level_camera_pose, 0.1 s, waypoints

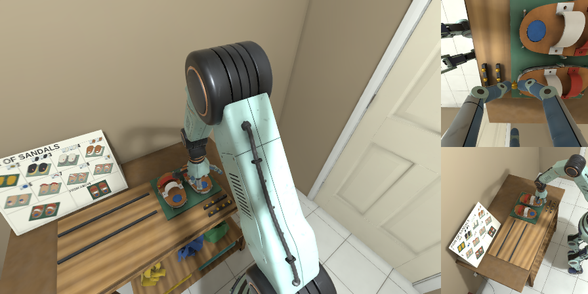R -84 612 473, 1 100 0, -7 0 100, 71, tips 0 -14 147, 13 6 147, -88 51 135. Base. Camera 737, 0 65 76, 100 0 0
R479653368501600500493500600071t500500500i500500500m500500500 B500500500

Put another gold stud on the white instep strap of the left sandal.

R454654369501600500493500600068t500503498i497498499
